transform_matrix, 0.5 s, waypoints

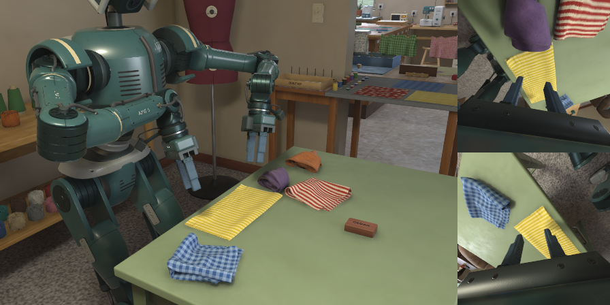R 350 -101 910, 34 1 -94, -83 47 -29, 43. L 392 135 909, 10 -35 -93, 85 -45 26, 43. Base. Camera 974 -866 1362, -52 78 -35, 83 55 -2
right matrix: -0.440 -0.833 0.337 0.350 -0.882 0.471 0.014 -0.101 -0.170 -0.291 -0.941 0.910; gripper: 0.043
left matrix: 0.511 0.854 0.103 0.392 0.821 -0.449 -0.352 0.135 -0.254 0.264 -0.930 0.909; gripper: 0.043
base: 0.000 0.000 0.000

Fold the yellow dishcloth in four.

right matrix: -0.506 -0.807 0.305 0.350 -0.843 0.538 0.024 -0.093 -0.184 -0.245 -0.952 0.913
left matrix: 0.554 0.831 0.058 0.404 0.799 -0.511 -0.316 0.128 -0.233 0.221 -0.947 0.913
